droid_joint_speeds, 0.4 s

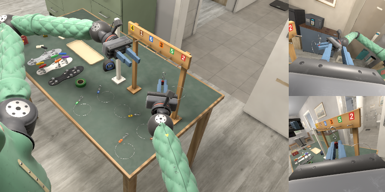R joints 95 18 -88 114 1 -18 -85, 622 337 345, 20 98 4, 98 -20 -2, 10. L joints 68 108 -47 135 164 -29 -48, 508 373 429, 57 -82 -12, -81 -58 9, 32. Torso joints 571. Camera 429 -377 1006, 12 69 -71, 99 -12 5

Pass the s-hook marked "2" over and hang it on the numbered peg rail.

[0.11, -0.18, -0.09, 0.04, 0.05, -0.91, 0.01, 1.00, 0.00, 0.00, 0.00, 0.00, 0.00, 0.00, 0.00, 0.71, 0.001]
